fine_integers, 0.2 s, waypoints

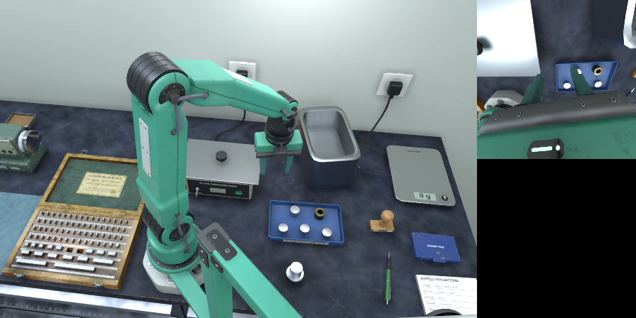R 317 3 1041, 0 0 -100, 84 -54 0, 53. Camera -142 -418 1805, 40 51 -76, 78 -62 0
31725,331,104102,-27564,-15065,12,5334

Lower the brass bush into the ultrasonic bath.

35113,-6609,101900,-27624,-14966,-5,5334
